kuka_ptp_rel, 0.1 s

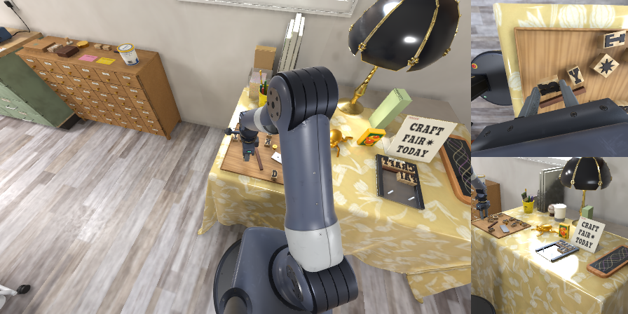R joints -31 50 84 0 45 -76, 476 247 71, 1 1 -100, 95 30 2, 41. Torso joints 498. Base. Camera 10 173 751, 54 15 -83, 26 -96 0

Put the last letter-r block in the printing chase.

PTP_REL {A1 2.15, A2 -0.77, A3 0.96, A4 0.18, A5 0.21, A6 -1.77}
GRIP(35.0)
